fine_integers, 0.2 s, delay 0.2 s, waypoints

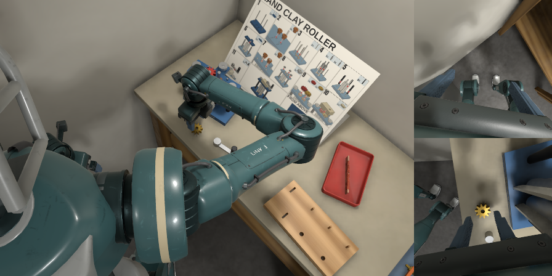R 409 -292 58, 0 0 -100, 75 -66 0, 44. L 295 62 21, 17 -3 -99, -21 -98 -1, 110. Base. Camera -110 -255 981, 44 -6 -89, -8 -100 3
40880,-29206,5776,28582,12968,-15,4407,29522,6201,2146,30996,-3298,2702,11000,0,0,0

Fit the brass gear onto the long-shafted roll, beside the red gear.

40841,-29234,2501,28509,13138,-2,4407,29510,6231,2143,30943,-3215,2929,11000,-2,-11,1
